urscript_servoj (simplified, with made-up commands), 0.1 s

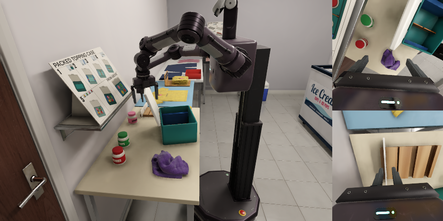R joints 87 35 -122 43 -64 23 20, 600 -411 109, -1 0 -100, -99 11 1, 24. L joints 130 23 -128 94 -67 35 -94, 521 140 341, 0 0 -100, -94 -34 0, 110. Torso joints 820. Base. Camera 397 1132 736, 2 -90 -43, -100 1 -5
right: servoj([1.5256, 0.6049, -2.1331, 0.7495, -1.1228, 0.3953, 0.3523])
right: rq_move(200)
left: servoj([2.2728, 0.4073, -2.2421, 1.6444, -1.1708, 0.6033, -1.6482])
left: rq_move(0)
set_torso([0.820])
set_base([0.000, 0.000, 0.0000])

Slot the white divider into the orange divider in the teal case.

right: servoj([1.5011, 0.5696, -2.1373, 0.6644, -1.1180, 0.4209, 0.3626])
left: servoj([2.2737, 0.4081, -2.2411, 1.6468, -1.1714, 0.6032, -1.6466])
set_base([0.000, 0.000, -0.0002])
